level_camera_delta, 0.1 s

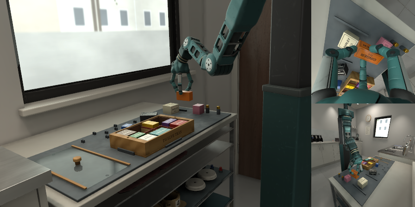R 117 257 1372, 0 100 1, 75 1 -66, 36, tips 0 -26 152, 23 13 152, -23 13 152. Base. Camera 381, -1 22 97, 100 6 0

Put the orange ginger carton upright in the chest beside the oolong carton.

R475499439499474500485t500509497i488493495m513493495 B500500500
